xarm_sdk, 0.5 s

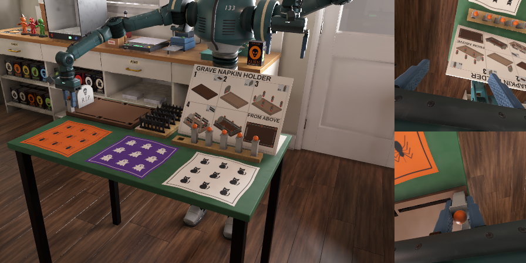R 503 -545 56, 0 -1 -100, 1 -100 1, 25. L 371 374 373, 0 0 -100, 0 -100 0, 110. Base. Camera 1627 620 634, -82 -38 -42, -43 90 2
right.set_servo_cartesian([502.6, -544.9, 55.8, 179.2, -0.1, 0.6])
right.set_gripper_position(192)
left.set_servo_cartesian([370.8, 374.1, 372.8, 179.8, -0.2, 0.1])
left.set_gripper_position(850)
base.move(0.0, 0.0, 0.0)

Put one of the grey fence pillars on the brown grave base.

right.set_servo_cartesian([502.7, -545.0, 52.4, 179.5, 0.5, 0.7])
right.set_gripper_position(0)
left.set_servo_cartesian([374.0, 371.0, 373.4, 180.0, 0.0, 0.1])
base.move(-0.1, -0.1, 0.0)
